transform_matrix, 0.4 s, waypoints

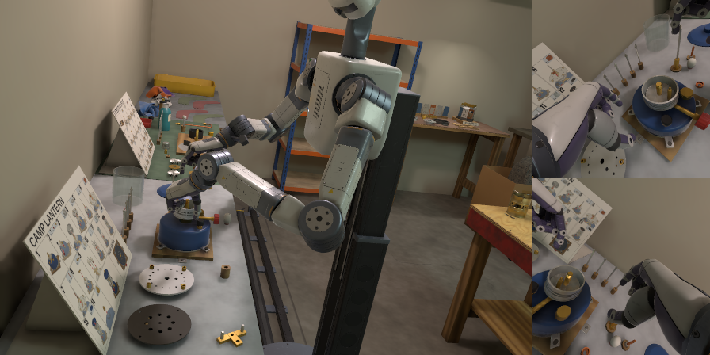R 468 -106 1015, 29 16 -94, 93 20 32, 32, tips 15 14 124, 15 79 125, 6 44 74, -10 40 66, -22 39 60. L 485 104 974, -11 -23 -97, -90 45 0, 38, tips 15 -10 125, 15 -83 126, 6 -44 74, -10 -40 66, -22 -39 59. Base. Camera 513 1325 1538, -19 -92 -33, -98 14 15
right matrix: -0.235 0.928 0.289 0.468 0.967 0.196 0.161 -0.106 0.093 0.317 -0.944 1.015; gripper: 0.032; thumb: 0.015 0.014 0.124; index: 0.015 0.079 0.125; middle: 0.006 0.044 0.074; ring: -0.010 0.040 0.066; little: -0.022 0.039 0.060
left matrix: -0.432 -0.895 -0.109 0.485 -0.866 0.446 -0.225 0.104 0.250 -0.003 -0.968 0.974; gripper: 0.038; thumb: 0.015 -0.010 0.125; index: 0.015 -0.083 0.126; middle: 0.006 -0.044 0.074; ring: -0.010 -0.040 0.066; little: -0.022 -0.039 0.059
base: 0.000 0.000 0.000

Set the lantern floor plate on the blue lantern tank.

right matrix: -0.188 0.969 0.157 0.494 0.962 0.150 0.226 0.015 0.196 0.194 -0.961 1.010; little: -0.021 0.039 0.059
left matrix: -0.166 -0.985 -0.049 0.497 -0.941 0.173 -0.292 0.212 0.296 -0.003 -0.955 0.937; gripper: 0.029; thumb: 0.016 -0.019 0.124; index: 0.016 -0.074 0.125; middle: 0.006 -0.044 0.073; ring: -0.010 -0.041 0.065; little: -0.021 -0.039 0.058
